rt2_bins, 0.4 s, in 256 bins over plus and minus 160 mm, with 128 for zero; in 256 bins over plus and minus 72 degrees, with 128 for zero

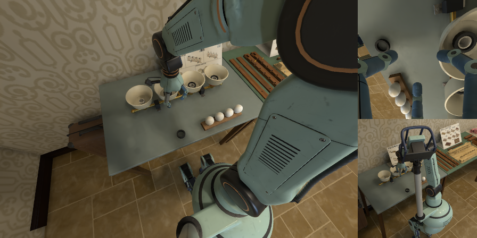R 374 80 172, -1 0 -100, 72 -69 -1, 69, tips 0 -43 146, 37 21 147, -37 21 146. Base. Head -22 62. Camera 36 186 625, 44 -18 -88, -38 -93 0

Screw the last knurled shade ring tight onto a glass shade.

0 81 130 89 128 127 205 130 128 128 128 128 128 128 128 128 128 128 128 128 128 128
